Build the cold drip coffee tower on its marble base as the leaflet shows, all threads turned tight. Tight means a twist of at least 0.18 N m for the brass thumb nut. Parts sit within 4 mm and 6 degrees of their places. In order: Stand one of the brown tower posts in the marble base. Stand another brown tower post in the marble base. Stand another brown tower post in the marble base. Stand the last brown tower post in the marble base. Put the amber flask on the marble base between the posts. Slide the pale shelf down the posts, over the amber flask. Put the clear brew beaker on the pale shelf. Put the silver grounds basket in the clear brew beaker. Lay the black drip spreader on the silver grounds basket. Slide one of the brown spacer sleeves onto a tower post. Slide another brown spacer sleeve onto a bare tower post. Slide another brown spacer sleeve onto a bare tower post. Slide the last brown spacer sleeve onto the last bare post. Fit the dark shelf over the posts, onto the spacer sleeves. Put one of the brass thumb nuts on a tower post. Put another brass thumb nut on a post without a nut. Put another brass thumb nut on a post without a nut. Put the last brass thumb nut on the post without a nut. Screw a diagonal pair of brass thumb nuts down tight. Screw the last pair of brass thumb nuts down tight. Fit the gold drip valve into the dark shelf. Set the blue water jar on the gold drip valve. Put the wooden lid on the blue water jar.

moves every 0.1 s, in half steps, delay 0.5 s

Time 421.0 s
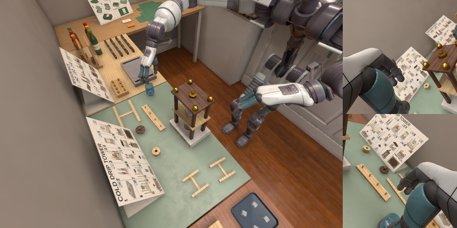C555 R463670448498600495447495415084t521506654i534610655m509610655e530609575 L563615335465594499594535501046t521475653i533408655m509408654e716584305

hold
hold
hold
L498502501
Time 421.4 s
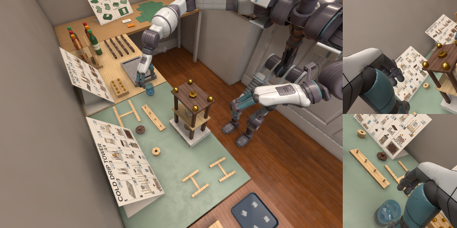C555 R457681451500600500444500417084t521506654i534610655m509610655e528613571 L562616335466594499594534501046t521475653i533408655m509408654e715584305

L498502501
hold
hold
R499526498
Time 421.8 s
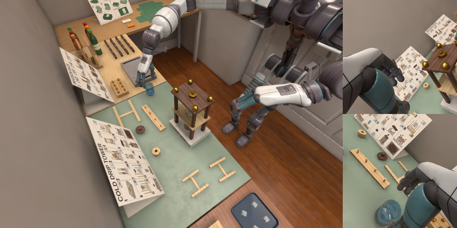C555 R457681451500600500444500417084t521506654i534610655m509610655e528612571 L562616335466594499594534501046t521475653i533408655m509408654e715584305

R499550498
R501564497
R500556500e498512494
R500552500e498510494
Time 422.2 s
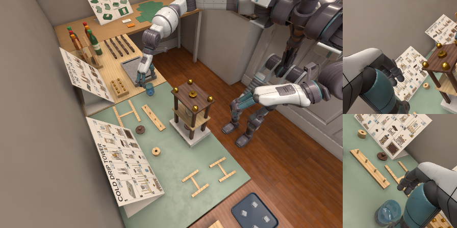C555 R457681451500600500444500417084t521506654i534610655m509610655e528612571 L561616335466594499594534501046t521475653i533408655m509408654e715584305

R501548502e498510494
R500532500
hold
hold
